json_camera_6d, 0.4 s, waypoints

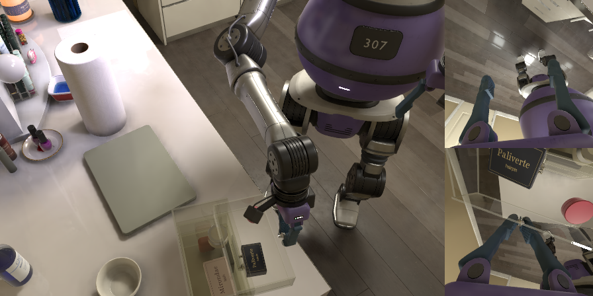R 134 181 792, 7 78 62, -24 -59 77, 6. L 421 -65 780, 1 61 79, -96 -21 17, 100. Camera 892, -1 -61 -79
{"right": {"position": [0.134, 0.181, 0.792], "rotation": [-0.968, 0.202, -0.149, -0.242, -0.594, 0.767], "gripper": 0.006}, "left": {"position": [0.421, -0.065, 0.780], "rotation": [-0.272, 0.761, -0.589, -0.962, -0.212, 0.172], "gripper": 0.100}}

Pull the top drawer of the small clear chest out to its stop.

{"right": {"position": [0.134, 0.179, 0.791], "rotation": [-0.966, 0.208, -0.153, -0.248, -0.587, 0.771], "gripper": 0.021}, "left": {"position": [0.421, -0.066, 0.780], "rotation": [-0.272, 0.761, -0.589, -0.962, -0.212, 0.171], "gripper": 0.100}}
